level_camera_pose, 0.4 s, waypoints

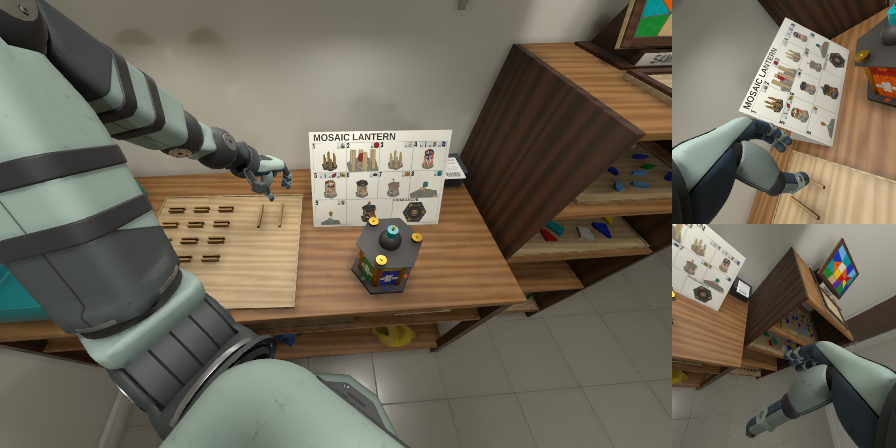R 403 262 82, 0 100 1, 55 -1 84, 81, tips 13 -10 103, 18 89 104, 3 90 105, -11 90 102. L -143 441 439, 2 100 -1, -54 0 -84, 40, tips 13 -13 105, 20 -66 106, 5 -66 105, -8 -33 55. Base. Head 33 53. Camera 684, 0 80 61, 100 0 0
R601566271500600501555499584081t500500500i500500500m500500500r500500500 L464610360502600499446500416040t500500500i500500500m500500500r500500500 B500500500 E500500

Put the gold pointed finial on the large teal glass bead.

R600565271501600500555499584081 L426622352501600500488500401040m500501500
